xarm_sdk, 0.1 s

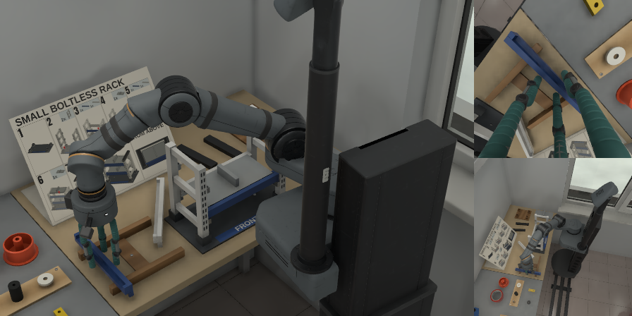R 341 488 50, 0 -1 -100, -14 99 -1, 51. Base. Camera -937 861 1311, 69 -40 -60, -51 -86 -1
arm.set_servo_cartesian([341.5, 488.1, 49.6, -179.7, -0.1, -172.1])
arm.set_gripper_position(338)
base.move(0.0, 0.0, 0.0)

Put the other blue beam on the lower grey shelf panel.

arm.set_servo_cartesian([341.5, 488.1, 35.9, -179.8, 0.0, -172.1])
